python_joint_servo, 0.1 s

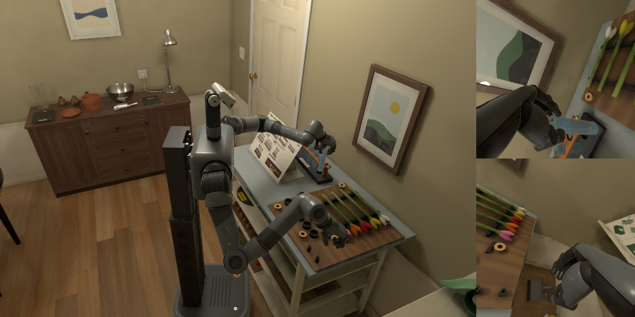R joints 11 35 0 126 29 -95 22, 535 -308 212, -1 -1 -100, 100 1 -1, 25, tips 17 26 123, 25 67 125, 6 68 125, -13 40 67. L joints 47 58 -42 111 32 -98 46, 616 280 262, -5 41 -91, -99 -11 0, 23, tips 16 -27 123, 25 -66 124, 6 -68 125, -14 -43 56. Torso joints 732. Base. Camera 182 -1159 1186, -2 83 -56, 100 3 0
right.servo_j([0.200, 0.611, -0.006, 2.191, 0.514, -1.664, 0.385])
right.gripper.move(0.025)
right.move_thumb(0.017, 0.026, 0.123)
right.move_index(0.025, 0.067, 0.125)
right.move_middle(0.006, 0.068, 0.125)
right.move_ring(-0.013, 0.040, 0.067)
left.servo_j([0.826, 1.019, -0.739, 1.946, 0.558, -1.706, 0.794])
left.gripper.move(0.023)
left.move_thumb(0.016, -0.027, 0.123)
left.move_index(0.025, -0.066, 0.124)
left.move_middle(0.006, -0.068, 0.125)
left.move_ring(-0.014, -0.043, 0.056)
torso.move(0.732)
base.move(0.000, 0.000, 0.000)

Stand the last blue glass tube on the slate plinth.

right.servo_j([0.199, 0.611, -0.006, 2.191, 0.513, -1.663, 0.385])
right.move_ring(-0.013, 0.040, 0.066)
left.servo_j([0.824, 1.062, -0.702, 1.862, 0.568, -1.694, 0.779])
left.gripper.move(0.008)
left.move_thumb(0.018, -0.045, 0.118)
left.move_index(0.024, -0.058, 0.122)
left.move_middle(0.006, -0.057, 0.122)
left.move_ring(-0.013, -0.043, 0.056)
